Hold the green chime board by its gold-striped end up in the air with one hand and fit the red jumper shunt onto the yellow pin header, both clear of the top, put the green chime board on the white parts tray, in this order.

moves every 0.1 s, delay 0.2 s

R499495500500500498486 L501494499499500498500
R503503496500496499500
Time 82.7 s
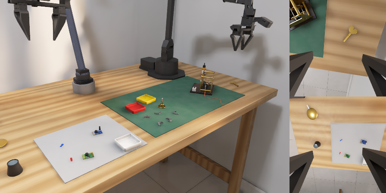C523 R426529425499600500577501564066 L606559530498600502577501564066

R509516490499491499500
R515529484499485500500
R520538481499481500500
R522541479499480501500
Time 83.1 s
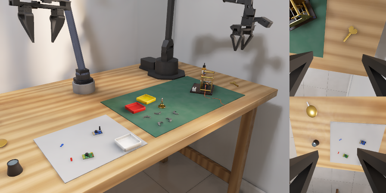C523 R427531424499600500572501569052 L606559530498600502577501564066

R523542479499479501500
R523541478499479501500
R521540477499479501500
R521539477500479501500
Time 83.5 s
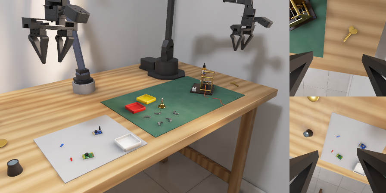C523 R434545418498600499554502584052 L606559530498600502577501564066

R521539477500479501500
R523538476500479500500
R524537475500479500500
R524537474500479500500
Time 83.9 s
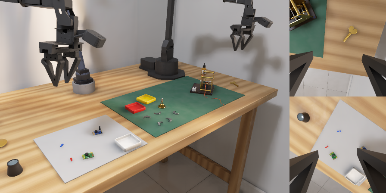C523 R442560410496600498527503596052 L606559530498600502577501564066

R524536473499479500500
R525535474499478499500
R526535476500478499500
R525535478500479499500
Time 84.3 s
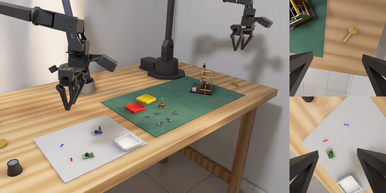C523 R447572403494600498505502600052 L606559530498600502577501564066

R524534478500480499500
R522530480500482499500
R519524482500485499500
R515515487500490499500
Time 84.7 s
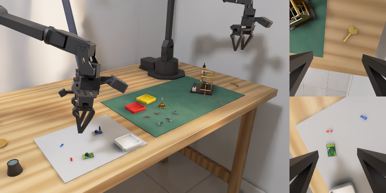C523 R454585397493600498480501598052 L606559530498600502577501564066

R511505491
hold
hold
R506495496499500497482
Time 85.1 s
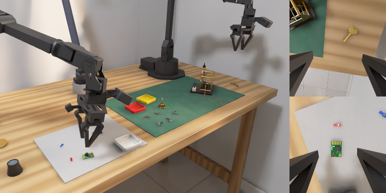C523 R457592394492600498469500595052 L606559530498600502577501564066

R508500496502502496500
R510506495505504495500
R510513495508506495500
R509517495508506495500
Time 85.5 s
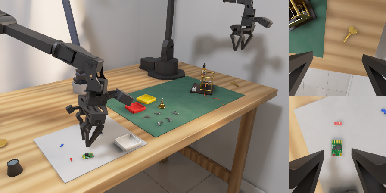C523 R458593394493600499469499595034 L606559530498600502577501564066

R507516497506505496500
R506513499
R503508500
hold
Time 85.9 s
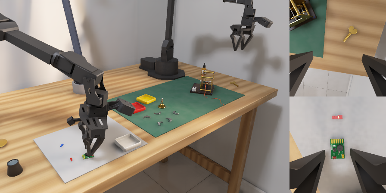C523 R460600393496600508475492597034 L606559530498600502577501564066

hold
hold
R502492498499501497500
R503488497498502496496
R503487497
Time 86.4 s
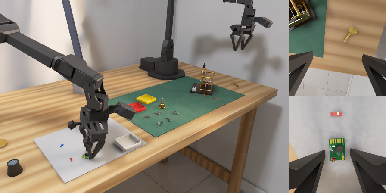C523 R460602393497600508476491597034 L606559530498600502577501564066

R503486499498501496496
hold
R503486499499500497496
R503486499499500497500
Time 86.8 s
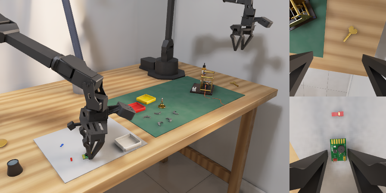C523 R460602392498600507477492597026 L606559530498600502577501564066

R503486498499500497496
hold
R503486498499500497496
hold
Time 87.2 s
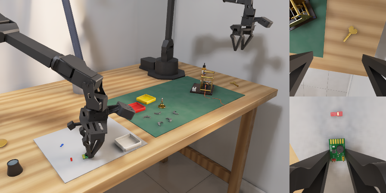C523 R460602393498600507477492597020 L606559530498600502577501564066

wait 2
R504469498499500496500
R504455499
R506452498
hold
R507472498498501495500
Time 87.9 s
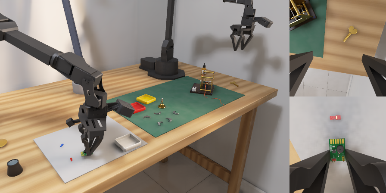C523 R459597393497600508477492597020 L606559530498600502577501564066

hold
hold
R508484502501506496500 L492494491501496494464
R511488506504512496500 L483494482503493490500
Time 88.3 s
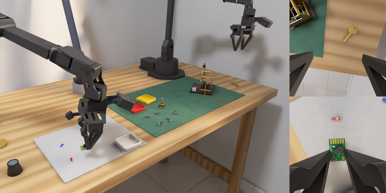C523 R459595393497600508477492597020 L606559529498600502577501564066

R514488508506517496500 L473495471505491487500
R515487509507520496500 L467495464505491484500
R515487508508521497500 L467496463504490483500
R516487508509522497500 L468496464502490482500
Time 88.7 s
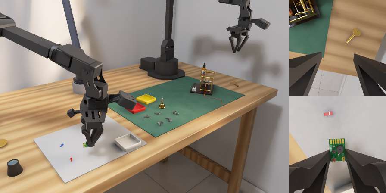C523 R462593396500599513493487599020 L599560522507599508569489572034

R517486507509521497500 L469498464501491482500
R517486507509521497500 L470501464500492482500
R517485508509521498500 L468500463499492481500
R517485508509521498500 L466499462497493481500
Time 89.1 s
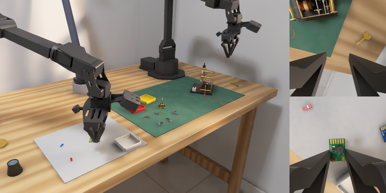C523 R465592398505598521514478597020 L590562512521597514557477579030

R517485508510521499500 L465498459494494481500
R517485507510520499500 L465497457492495481500
R517485507510520499500 L464498457489496482500
R517485508510520499500 L463498458488497483500
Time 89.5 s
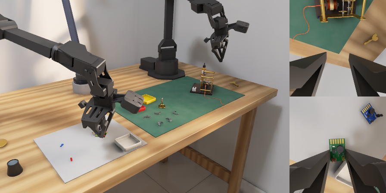C523 R469589402510595530537469588020 L579562500539591513543469585030

R518484509511520499500 L462498457486498484500
R519484509511520499500 L462498457485499484500
R519484508511520500500 L461497455483500485500
R519485507511520500500 L459496454482501487500
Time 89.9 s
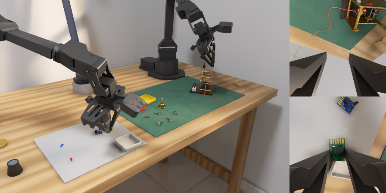C523 R473587405516591538556460573020 L567564487554584505533473591030

R519485507512520501500 L457496455481502489500
R519484507512520501500 L457495456480503490500
R519483507512519501500 L458495458479504491500
R519483507512519501500 L458493460479505493500
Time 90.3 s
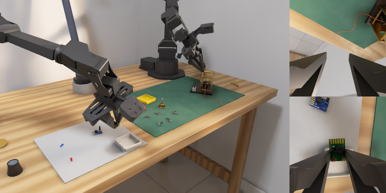C523 R478585408522586545572454552020 L554565474565575491529486595030

R519482507513518501500 L458494461479505495500
R518482507513518502500 L457494461479506496500
R518481507514518502500 L456494460478506498500
R518481507514518503500 L455493461478507499500
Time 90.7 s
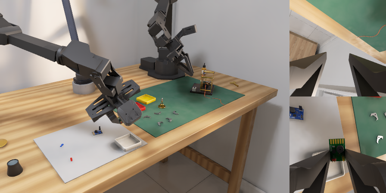C523 R482582411528581552583453529020 L540565462570566473532505595030

R519482507514517503500 L455492463479508500500
R519483507514517503500 L456491466479509501500
R518483508514516503500 L455491467479510503500
R518482509515516503500 L454491467480510505500
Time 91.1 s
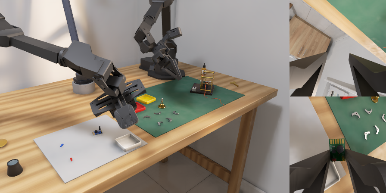C523 R487579414534573559590457501020 L525565450567557453538528588030

R517481509515515504500 L453493468481511506500
R517480508516515504500 L452494469481511507500
R516480508515514504500 L451495470481511508500
R516481508515513504500 L450495471482512508500
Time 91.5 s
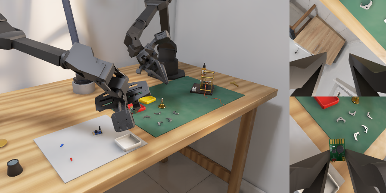C523 R491577417539567563591465480020 L513566442560551438543545578030

R514482507513511503500 L452494473484512509500
R513483507510509502500 L455492475486512509500
R510484505506506500500 L462491480488510508500
L469491484490508507500
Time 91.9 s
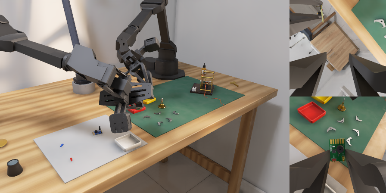C523 R494574419544559568590476462020 L498567434547544423546562564030

L478491490493506504500
hold
hold
hold
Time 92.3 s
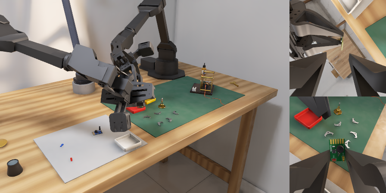C523 R495573419546557568588479458020 L489568430538540416546570554030

L501494492497500501485
L505499488496500501500
L509502484
L513502482496499500500
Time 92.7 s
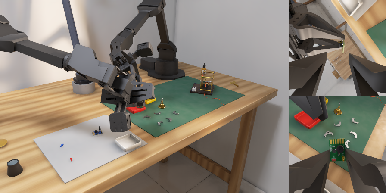C523 R495573419546557568588479458020 L488569429537540416546570554020

L512500482
L508498484
hold
hold
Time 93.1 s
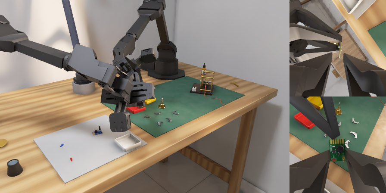C523 R495573419546557568588479458020 L492572425538538416546571553015

hold
hold
L499493497498501500493
L499495498
L500495496
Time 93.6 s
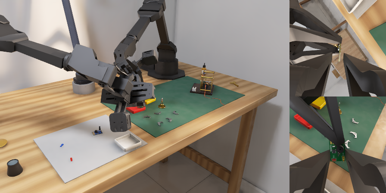C523 R495573419546557568588479458020 L493573424538538416546571553015

L501493494
hold
L502491494498500500500
hold
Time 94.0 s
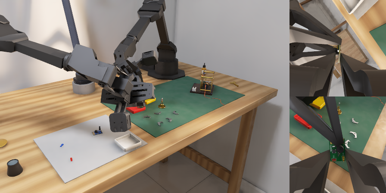C523 R495573419546557568588479458020 L493573423538538416546571553006

L502491496498500501494
hold
hold
hold
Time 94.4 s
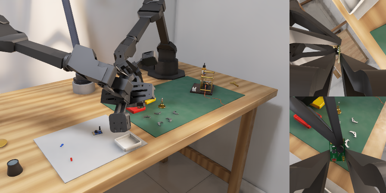C523 R495573419546557568588479458020 L493574423538538416547571553001

hold
hold
R504489504500499497511
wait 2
R503490503
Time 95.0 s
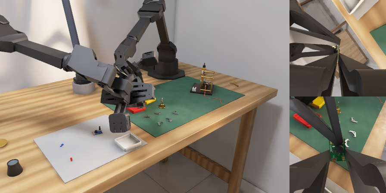C523 R495573419546557568588479457021 L493574423537538416547571553000

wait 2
R496478493
R488469483498499496500
R479470474493498496500
R471474468487497497500
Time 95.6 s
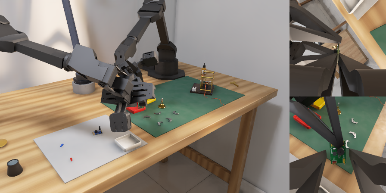C523 R495573419546557568588479458031 L493574423537538416547571553000

R466486469483495498500
R464497474480493500500
R462503477480491501500
R462505478480490502500
